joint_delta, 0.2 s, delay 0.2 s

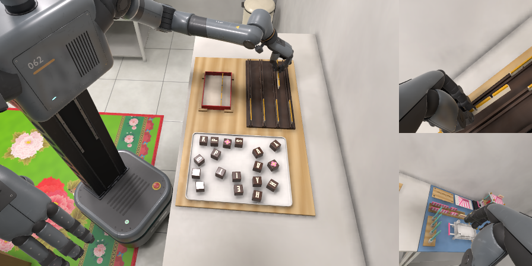R joints 28 76 17 119 -102 102 -148, 462 -257 455, 1 -1 -100, 100 0 1, 96, tips 17 -13 122, 29 106 123, 6 107 125, -18 107 121. L joints -9 47 14 95 32 -61 24, 492 626 87, -1 1 -100, -87 -50 0, 0, tips 17 -38 123, 24 -53 125, 6 -54 124, -13 -41 58. Torso joints 712. Camera 731 -229 890, -34 44 -83, 82 57 -3

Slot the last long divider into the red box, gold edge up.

R497499503500499499500500 L329427525723432467570500t501490496i499507497m500504498r500500499
